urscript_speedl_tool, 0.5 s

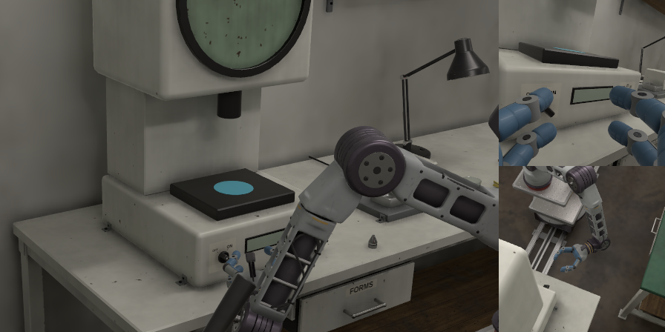R 40 775 1633, -2 -7 100, 98 -19 1, 50, tips 18 -33 147, 18 33 147, -18 33 147, -18 -33 146. Camera 1697, 1 32 95, 100 -4 0

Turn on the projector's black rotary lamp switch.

speedl(in_tool([-0.062, -0.025, 0.073, 0.86, 0.36, -0.87]), a=5)
rq_move(153)
set_thumb([0.000, 0.000, 0.000])
set_index([0.000, 0.000, 0.000])
set_middle([0.000, 0.000, 0.000])
set_ring([0.000, 0.000, 0.000])
